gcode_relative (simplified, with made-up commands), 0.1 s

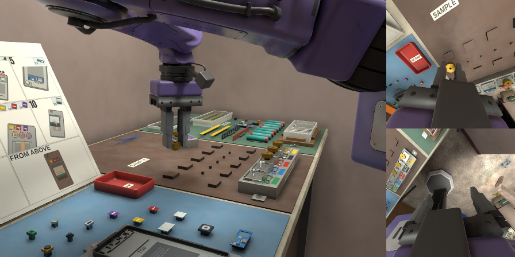R 338 -257 308, 0 0 -100, 0 -100 0, 94. L 448 271 78, 1 0 -100, -6 -100 0, 23. Base. Camera -159 587 252, 84 -50 -21, -50 -86 3

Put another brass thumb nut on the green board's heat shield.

T2 G91 G1 X-14.0 Y-12.6 Z-0.2 A0.1 B0.0 C10.8 S12.2
